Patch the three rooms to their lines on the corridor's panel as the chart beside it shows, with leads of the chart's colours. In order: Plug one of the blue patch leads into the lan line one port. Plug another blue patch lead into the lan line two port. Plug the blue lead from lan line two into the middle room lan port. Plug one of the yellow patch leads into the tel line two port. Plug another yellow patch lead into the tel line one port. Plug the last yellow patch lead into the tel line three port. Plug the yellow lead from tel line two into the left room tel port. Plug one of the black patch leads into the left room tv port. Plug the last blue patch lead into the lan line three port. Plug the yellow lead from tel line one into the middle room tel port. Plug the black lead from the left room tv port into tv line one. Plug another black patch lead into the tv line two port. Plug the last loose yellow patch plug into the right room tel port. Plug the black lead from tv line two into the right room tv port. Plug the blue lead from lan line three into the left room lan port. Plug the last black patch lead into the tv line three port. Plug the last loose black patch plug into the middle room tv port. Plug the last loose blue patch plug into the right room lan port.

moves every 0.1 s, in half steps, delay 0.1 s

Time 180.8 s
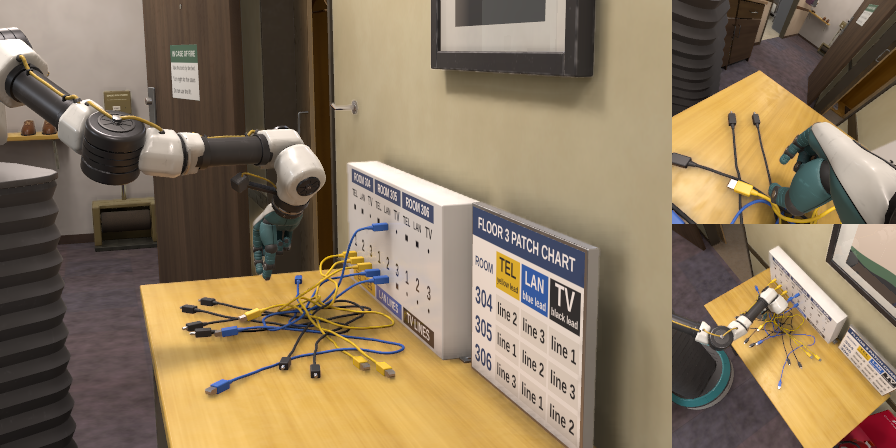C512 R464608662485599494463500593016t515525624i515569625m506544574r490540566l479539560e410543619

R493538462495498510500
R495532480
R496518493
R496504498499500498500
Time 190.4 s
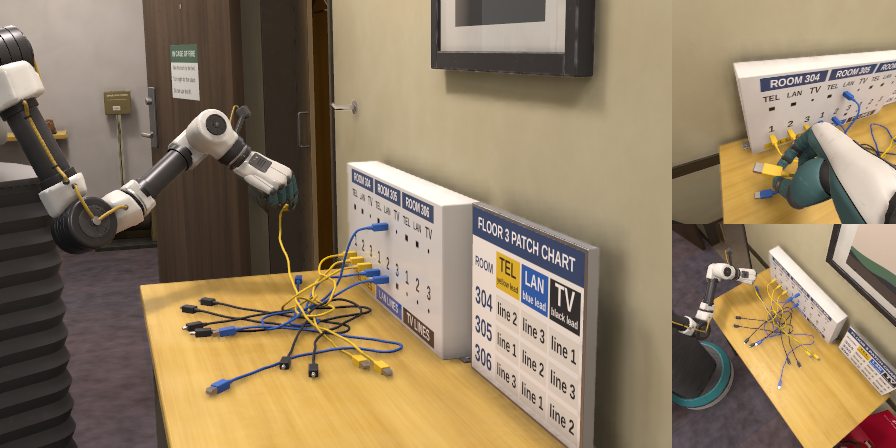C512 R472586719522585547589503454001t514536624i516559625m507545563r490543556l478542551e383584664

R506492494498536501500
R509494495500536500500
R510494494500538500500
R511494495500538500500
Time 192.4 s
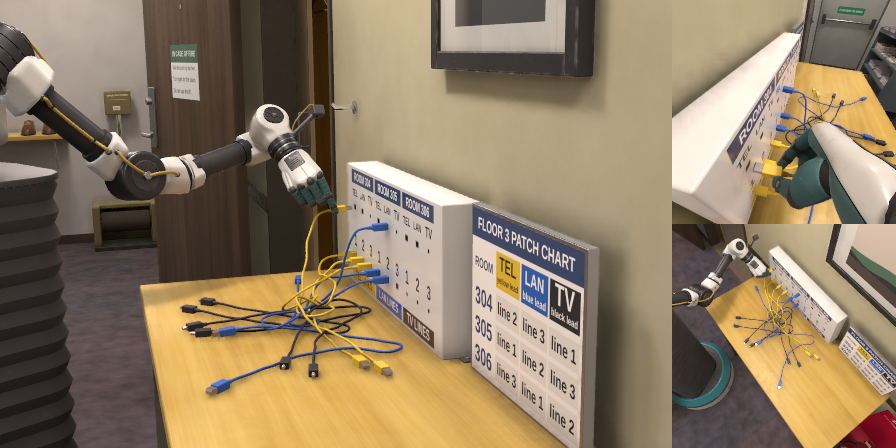C512 R496587716550586512519503402001t514536624i516559625m507545563r490543556l478542551e400566696

R504496507499506498500t507529487
R506496506
R505496504
R506496501
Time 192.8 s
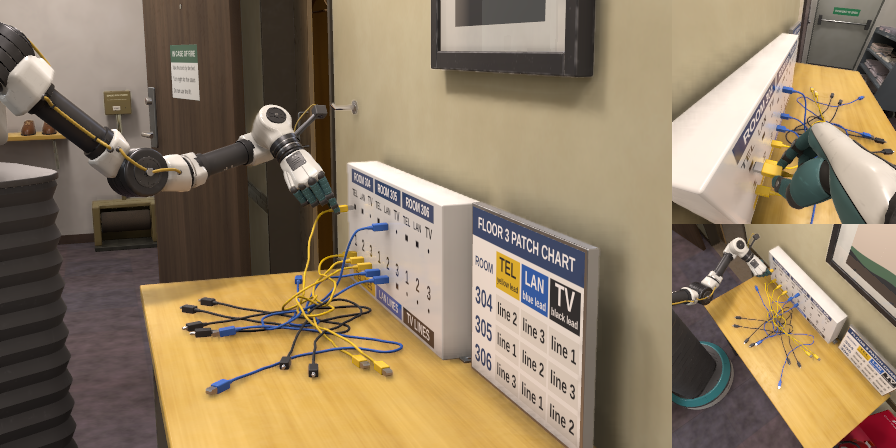C512 R497587717550586510516502401001t515536624i516559625m507545563r490543556l478542551e401564698

R506496501
R504496502500502500500
R505494504500504500500
R507494507502506499500
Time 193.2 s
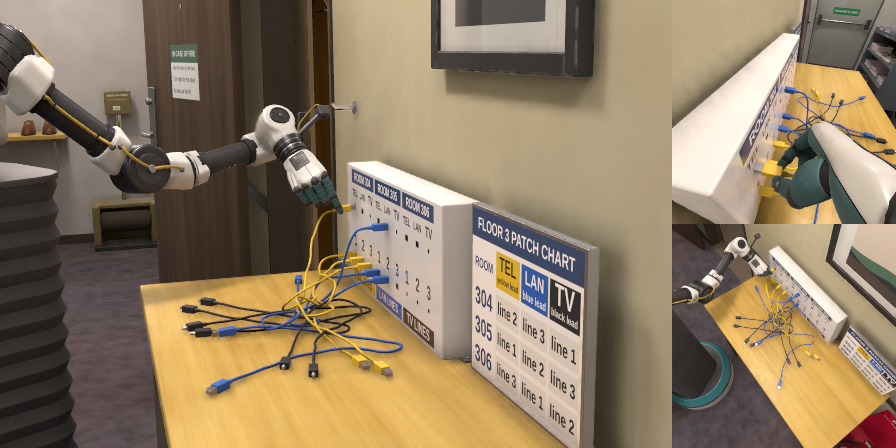C512 R498587717550586510516502401001t514536624i516559625m507545563r490543556l478542551e402562699

R508492509502506499500
R507492507500504500500
R506494506500504500500
hold
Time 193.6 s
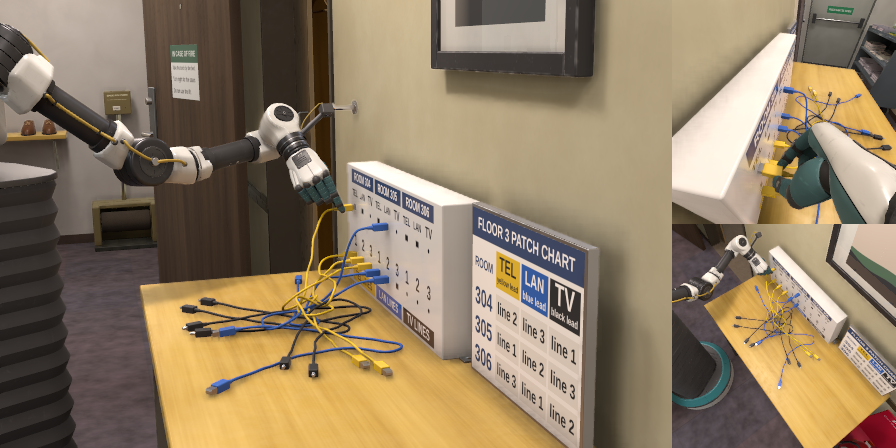C512 R499587718550586508512502401001t514536624i516559625m507545563r490543556l478542551e403559701

hold
R502494503
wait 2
R501496502t504515495i502483494
R498496501t500499500i500499500
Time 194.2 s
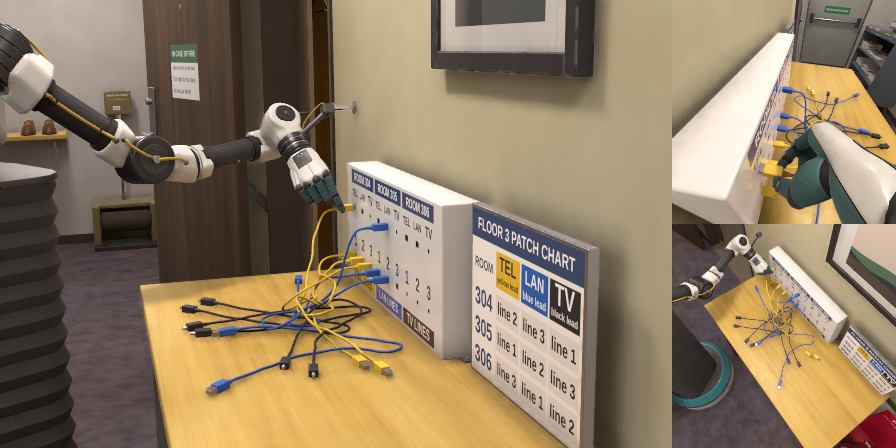C512 R499587718550586507510503401001t514536623i516559625m507545563r490543556l478542551e404559701

R497498499499498498500t500498500i500502500
R494500499498496497500t500496500i500504500
R491500496497494495500
R485498495499492494500
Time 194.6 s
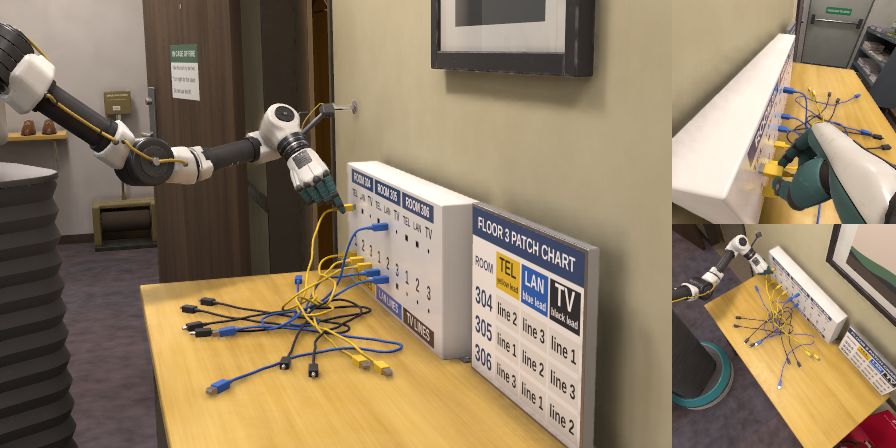C512 R499587718551586508512502401005t513533624i516562626m507545563r490543556l478542551e403560701

R482496494499492494500t501498500m500500502r500499502l500499501
R481498495498494497500m500498506r500500504l500500503
Rm500499504r500499503l500499503
R494496499t501499501m500499507r500498506l501497504
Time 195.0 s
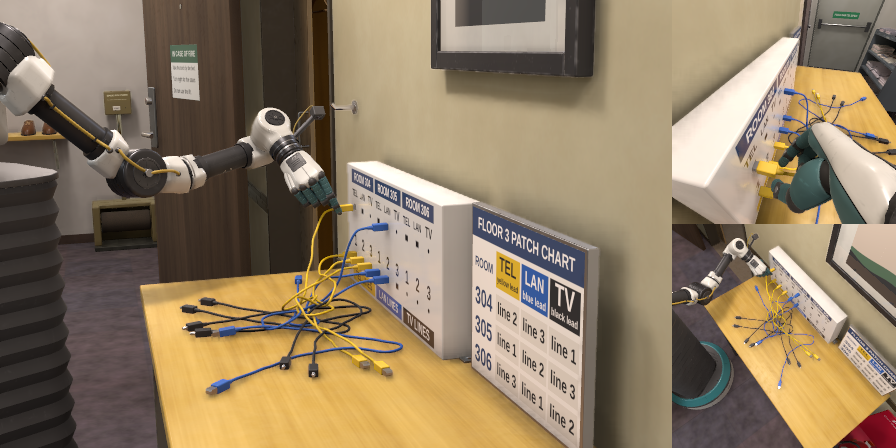C512 R497587717554584509517500401009t514530624i515564626m507544565r490542558l478541552e399565698

Rl501498504
Rm500500505r500501503l501499503
Rr500500502
R497494499t500506500i500493500m499500502r500499503l500500502
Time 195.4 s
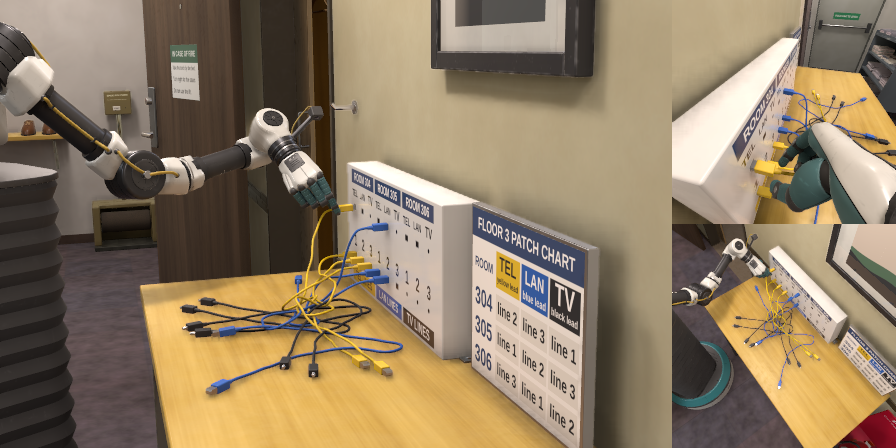C512 R497587717554584509517500401009t515529625i516564626m507543572r490541564l479539558e399565698

R499494498502498499500r500499502
R502494499t500506500i500493500
Rt500505500i501492500
Rt500505500i501493499
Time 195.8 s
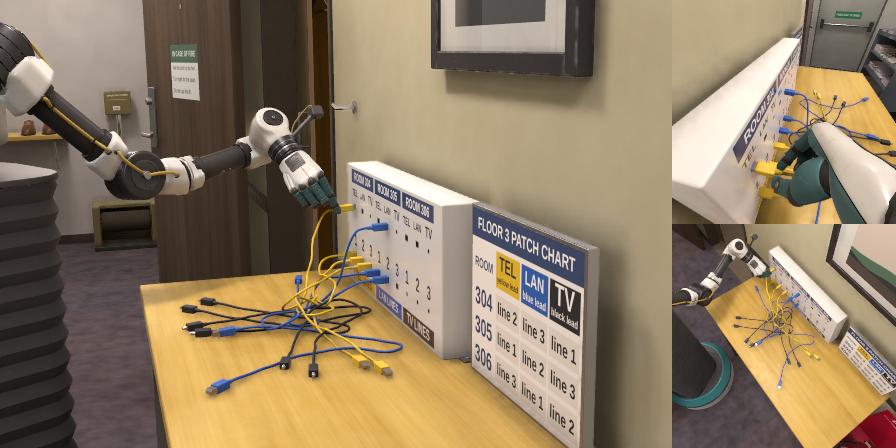C512 R497587717554584510518500402000t515535625i516558626m506543574r490540566l478539559e399566697

R498496501t501507498i501491497
R499496503t503520492i504479490m501500498r500500498l501501498
R503494505t505534483i507465481m501500497r500500497
R507492507t506536481i508462479m500500497l501501497
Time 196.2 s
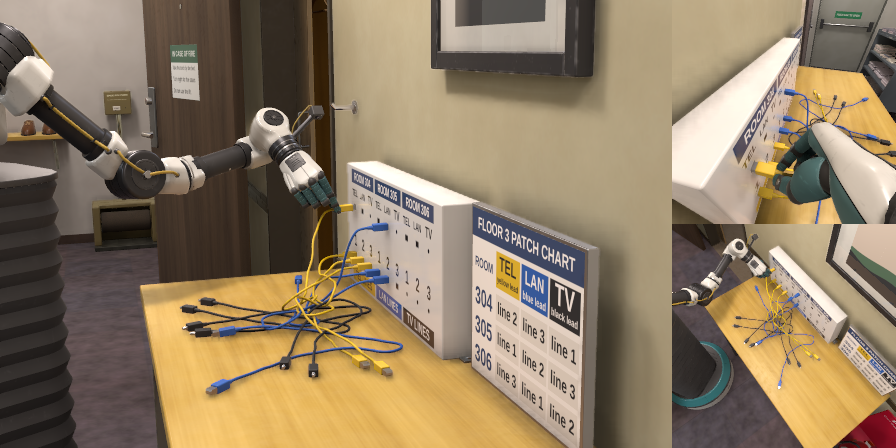C512 R497587717554584510518500402000t514539624i516555626m506543573r490540565l479539558e400565697

R512490512m500500497r500500497
R516492514t506534482i508462478m500500497r500500497l501500498
R519494516m500500497l500500498
R522494517i509460477m500500497r500500497l500500498
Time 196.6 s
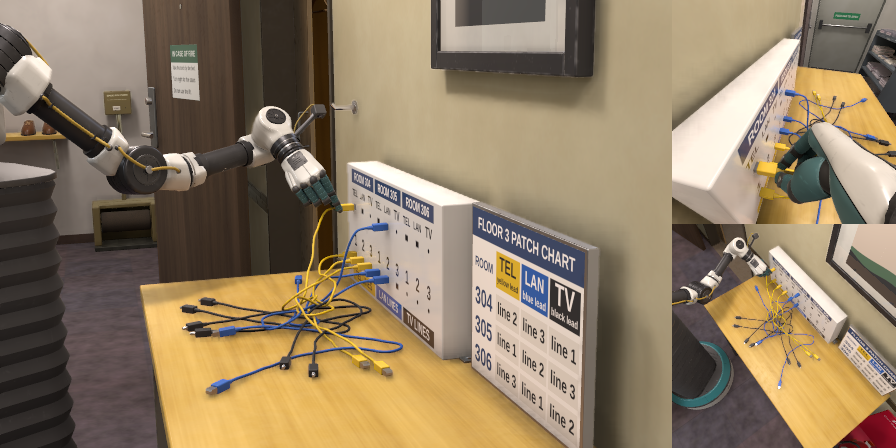C512 R498587717553584509517500401000t513541623i516556627m506544569r490540561l479540555e401563699

R520496513
R517494513m500500497r500501497l500501498
hold
hold
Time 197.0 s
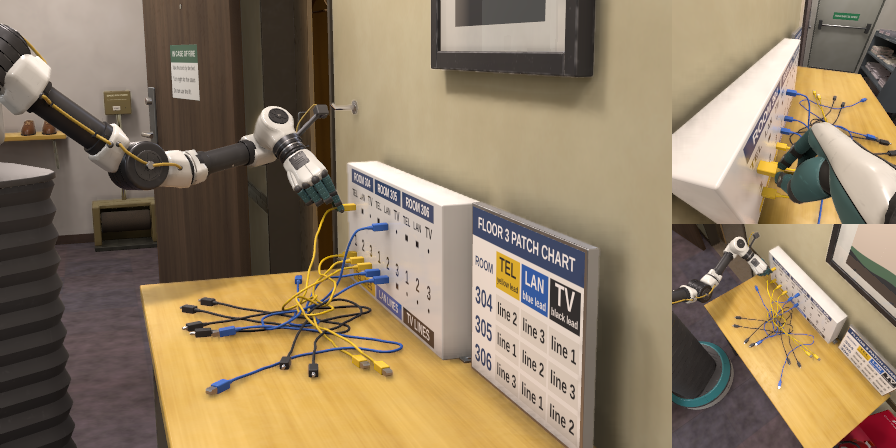C512 R499587718553584509517500401000t513542623i516556627m506544565r490541558l478541553e402561700

R509494506501498497500t506529485i507464480
R501496502502500499500t504512494i504482491m500500502r500500502l501499502
R500496500t502492500i500504498m500500507r500499506l501498504
R498492501t501485501i498512499m500500506l500499504
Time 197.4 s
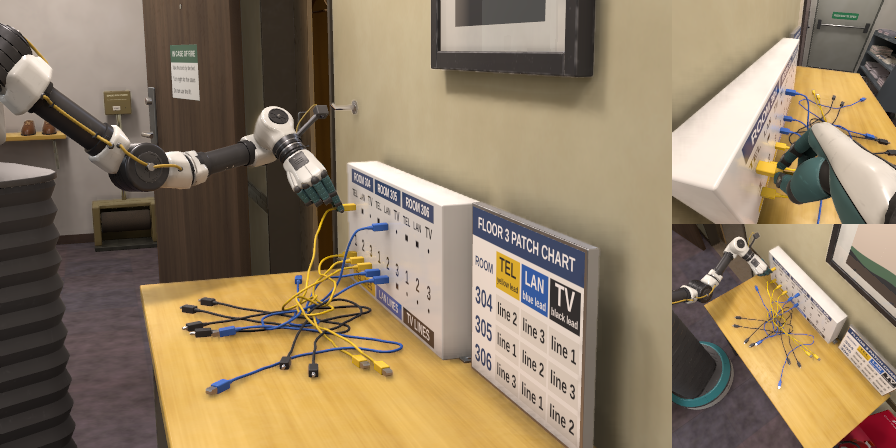C512 R498587718553585509516500401000t515540623i518556626m506543566r490541559l479540553e402562700

R488478500t500484501i497514499m500500506
R471468495t501488501i498512500m500500502r500500502l500500502
R449462487t500496500i499504500m500500502r500500502
R434460480i500499500m500500502r500500502l500500502
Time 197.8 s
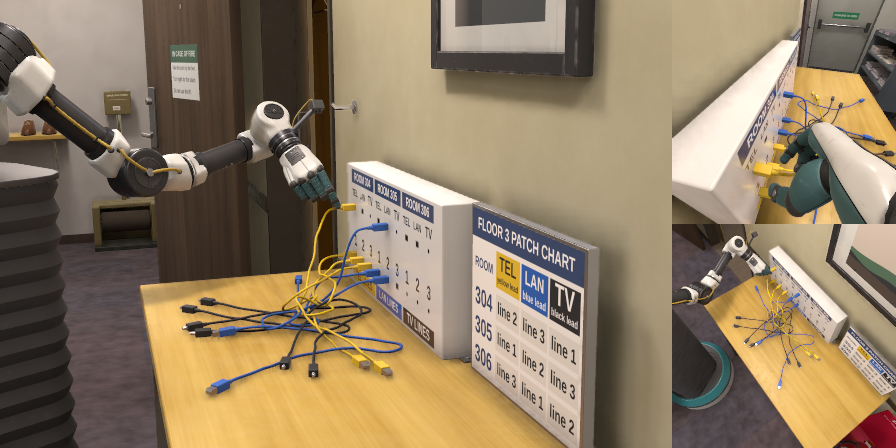C512 R496583717553584509517501401018t515524624i515570625m506543572r490540564l478539557e400564698

R421468478t500501500r500500502
R419478479i500498500
R426488482l501500501
R441494485
